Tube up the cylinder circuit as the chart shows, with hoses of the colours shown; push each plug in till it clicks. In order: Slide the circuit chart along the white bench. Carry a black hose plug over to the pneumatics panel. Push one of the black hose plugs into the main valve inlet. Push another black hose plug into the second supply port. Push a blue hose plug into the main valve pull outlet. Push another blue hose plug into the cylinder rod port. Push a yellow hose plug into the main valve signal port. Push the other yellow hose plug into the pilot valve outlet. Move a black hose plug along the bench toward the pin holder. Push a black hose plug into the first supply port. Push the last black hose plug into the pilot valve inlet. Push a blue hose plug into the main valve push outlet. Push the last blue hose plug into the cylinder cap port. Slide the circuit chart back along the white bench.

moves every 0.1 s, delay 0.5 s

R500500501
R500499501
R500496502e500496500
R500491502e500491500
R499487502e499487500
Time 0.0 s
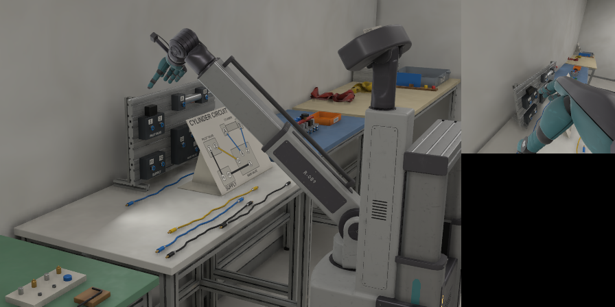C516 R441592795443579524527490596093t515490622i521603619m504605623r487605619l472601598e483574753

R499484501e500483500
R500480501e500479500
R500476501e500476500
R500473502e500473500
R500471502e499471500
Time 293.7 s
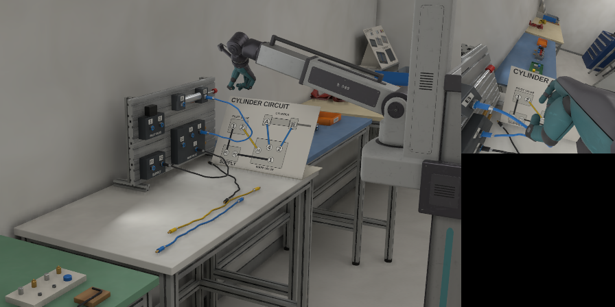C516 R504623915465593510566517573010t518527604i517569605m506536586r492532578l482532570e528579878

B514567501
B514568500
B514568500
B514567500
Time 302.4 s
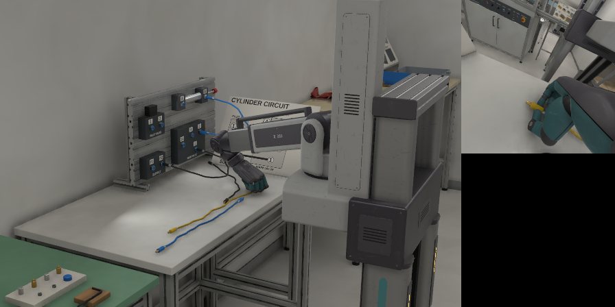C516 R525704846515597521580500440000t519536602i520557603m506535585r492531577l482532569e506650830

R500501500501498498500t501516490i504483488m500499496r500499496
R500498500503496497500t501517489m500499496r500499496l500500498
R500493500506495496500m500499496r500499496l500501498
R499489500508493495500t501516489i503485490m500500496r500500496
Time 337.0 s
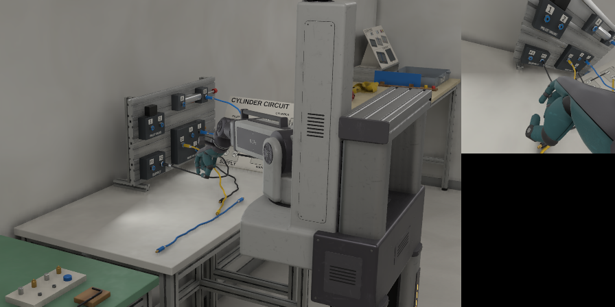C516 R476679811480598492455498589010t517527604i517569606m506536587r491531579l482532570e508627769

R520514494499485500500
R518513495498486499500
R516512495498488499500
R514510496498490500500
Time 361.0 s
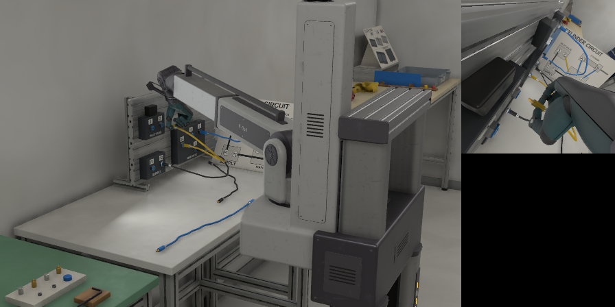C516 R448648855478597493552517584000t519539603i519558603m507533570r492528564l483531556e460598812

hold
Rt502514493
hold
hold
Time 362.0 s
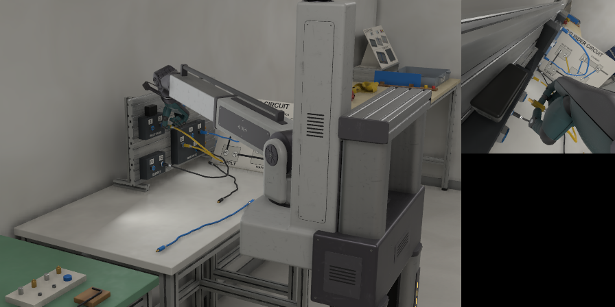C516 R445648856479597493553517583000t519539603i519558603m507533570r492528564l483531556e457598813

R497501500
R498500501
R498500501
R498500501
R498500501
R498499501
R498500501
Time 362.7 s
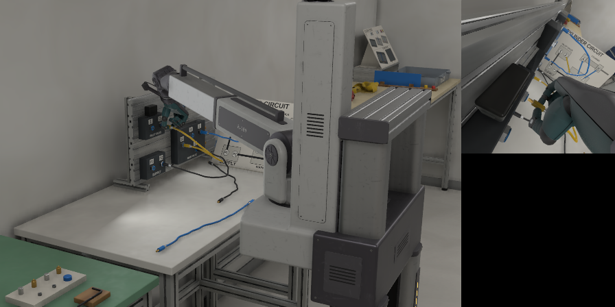C516 R444649856479597493553517583000t519539603i519558603m507533570r492528564l483531556e456598813

R497500501
hold
hold
hold
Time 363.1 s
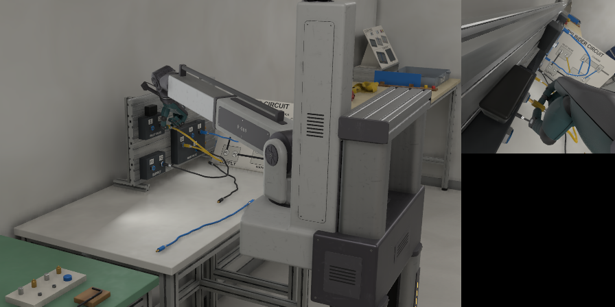C516 R444649857479597493553517583000t519539603i519558603m507533570r492528564l483531556e455598814

R501500500
R502500499
R502500499
R501501500
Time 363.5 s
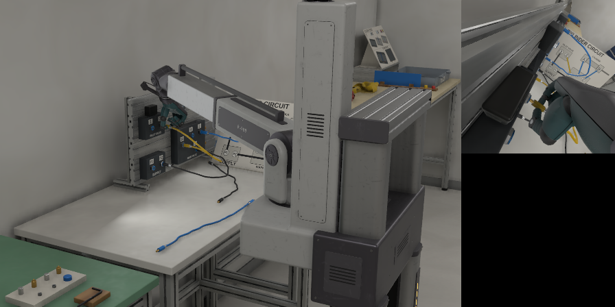C516 R443649857479597493553517583000t519538603i519557603m507533570r492528564l483531556e455598814

R499501501
R498501501
R497500501
hold
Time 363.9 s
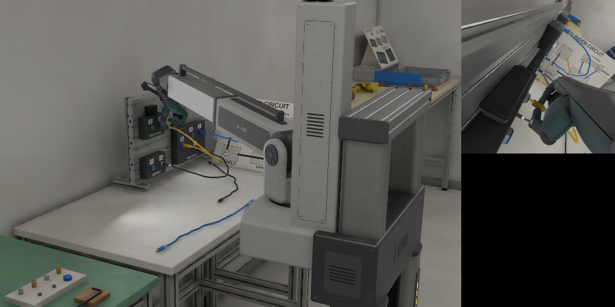C516 R444649857478597493553517583000t520538603i519557603m507533570r492528564l483531556e456598814

R498500501t500515491i502490494
hold
Rt500515490i502489493
R499500500
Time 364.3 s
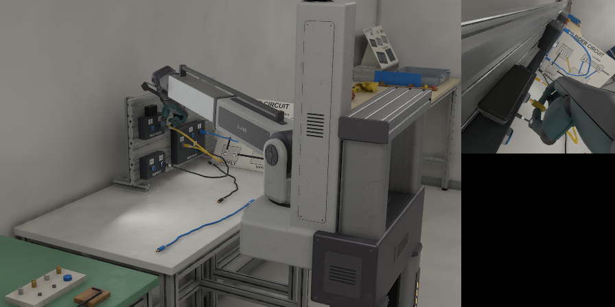C516 R444649857479597493553517583000t519538604i520557603m507533570r492528564l483531556e456598814

Rt502515489i503488491
R500500500t502514489
R507499495t501510492i502492493m500500501r500501500l500500502
R519498488500499500500t500499498i500502499m500500506r500500503l501499505
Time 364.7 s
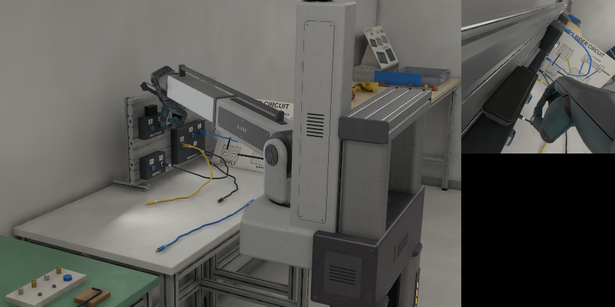C516 R443649858479597493553517583000t519543603i520552601m507533570r492528564l483531556e455598814

R519504481501495500500t498486502i498515503m500502509r499502510l500499509
R509514476502489500500t498483502i498518504m499503513r499501508l499501512
R500521475503485500500t499486502i498515504
R495525475503483500500t500492502m499502507r500501503
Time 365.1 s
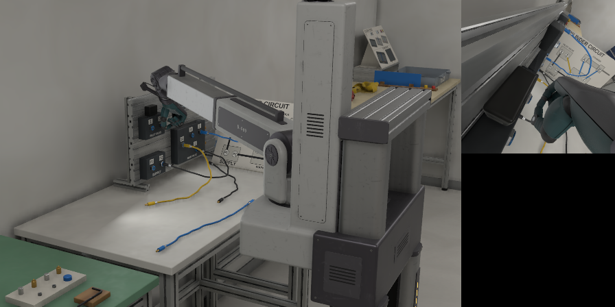C516 R443649858479597493553517583000t518544603i520552601m507533570r492528564l483531556e455598814

R493526475503483501500t500497500r500501503
R494526474503483501500t500499500m500501502r500501503l500501502
R494525474503482501500l501501502
R494525475502482501500
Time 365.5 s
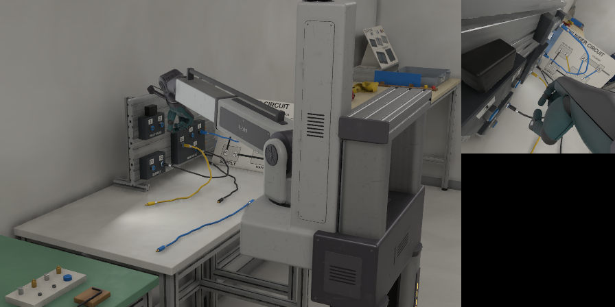C516 R449652850479597493545516588001t517533604i519564603m507534579r492530573l483530564e463601806

R493525476502483502500
R494526476503483502500l500500501
R494526475503483502500
R494525475502483503500
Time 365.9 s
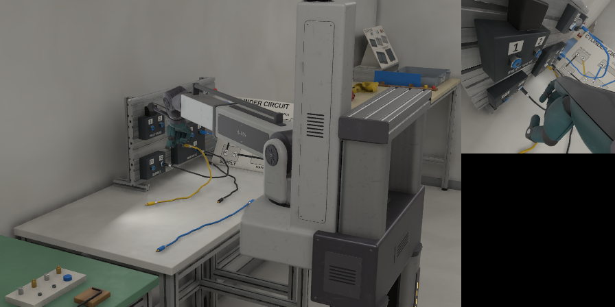C516 R447663839480598493521511597012t517526604i518571605m506536586r491531577l482532569e468612793

R494524477501484503500t501501500
R495523479501485502500
R495521480501486502500
R495518483501487502500
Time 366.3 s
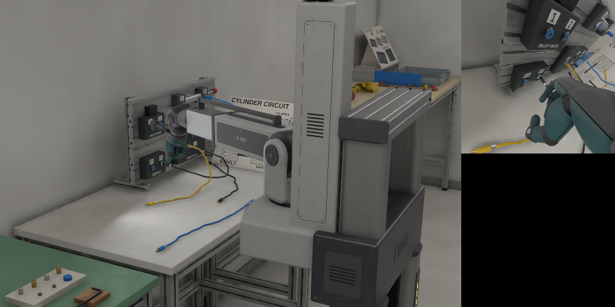C516 R445674827480598492494507600013t517526604i518571605m506536586r491531578l482532570e473622783

R496516485501489502500
R496514487500490502500
R497512489500492502500
R498510491500493502500
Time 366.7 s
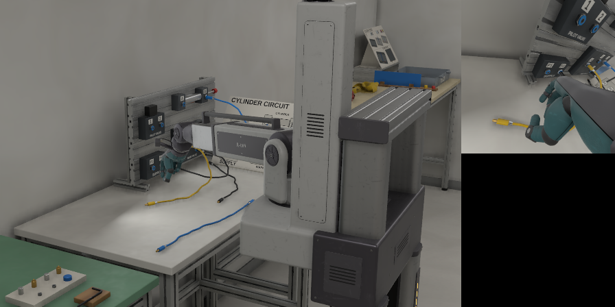C516 R442685817479597490469504595012t517527604i518571605m506536586r491531579l482532571e478632776

R498507494
R499503498500499500500
hold
hold
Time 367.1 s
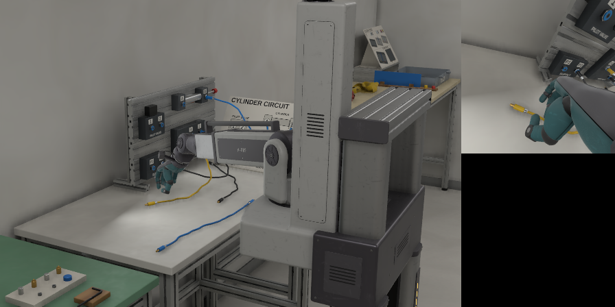C516 R440692810479597487453501588012t518527604i518571605m506536586r491531579l482532571e480639773

hold
hold
hold
hold
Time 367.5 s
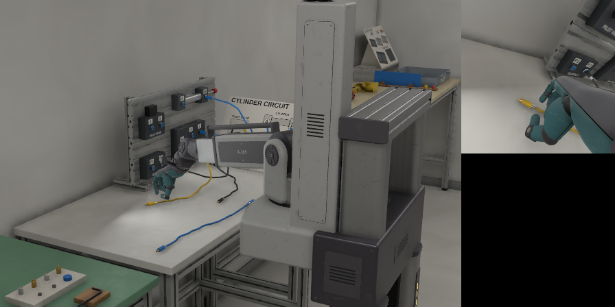C516 R440695807478597487447500585012t518527604i518571605m506536586r491531579l482532571e481642771

R495503502500499500500
R490507503500498500500
R487508504500498500500
R487508504500498500500
R487509504500497500500
R489510504
R493510504
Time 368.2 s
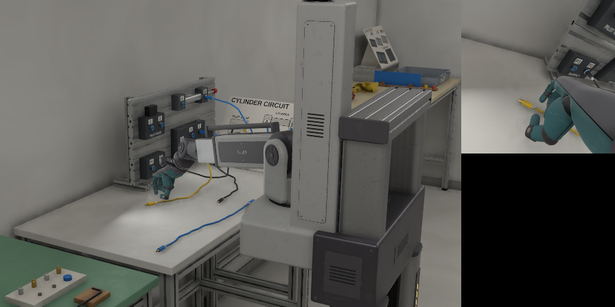C516 R439696807478597486446500584012t518527604i518571605m506536586r491531579l482532571e481642772

R496509503500502500500
R497507503500503500500
R497505504500503500500
R497504503
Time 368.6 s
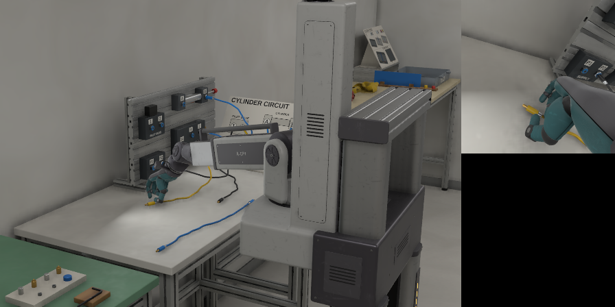C516 R433700809479597485443500582012t518527604i518571605m506536586r491531579l482532571e476646775

R499505501500501500500t500501499
Rt500508497i501493497m500499498r500499497l501500498
Rt501515495i502487494m500498496r500499496l502499496
R499504500t501516494i502484492m500498496r500499496
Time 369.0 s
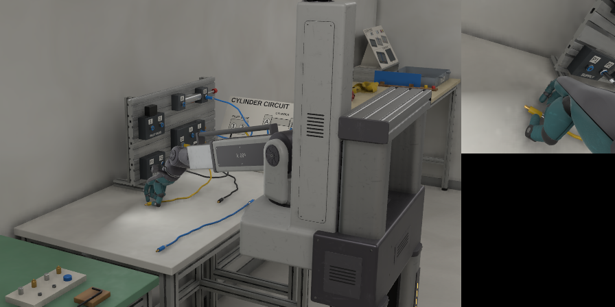C516 R431703810478597486445500584012t518527604i518571605m506536586r491531579l482532571e474649776

Rt501511497i502490496m500498496r500499496l502499496
Rt498489504i498510506m500501503r500501502l500501502
Rt498487504i497513508m500501503l500501502
Rt498485504i497514507
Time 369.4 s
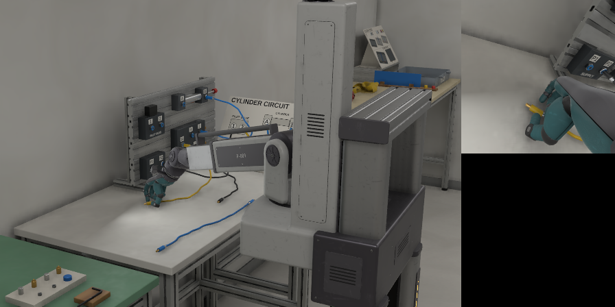C516 R431704811478597486447500585006t518530602i518567603m506536585r491531578l482532570e473650776

Rt498487503i498508504m500501502l500501502
Rt497491502i498507503m500501502l499501502
Rt498493502
Rt498495501l500500502
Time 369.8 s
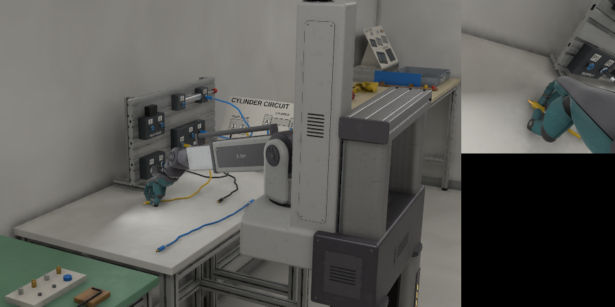C516 R431704811478597486447500585000t519535601i519562602m506535583r492531576l483531567e473650776

Ri499505503
Rt499497501
Rt499497500i499504502
Rt499498500
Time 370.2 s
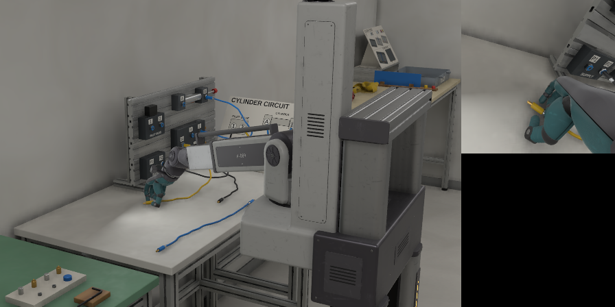C516 R431704811478597486447500585013t517525604i517569605m506536586r492532578l482532569e473650776

Rt499499500
hold
Rt499500500i499503503
Rt499501500
hold
Ri499502503
Rt500500499
hold
Rt500501500i499502502
Rt501502501
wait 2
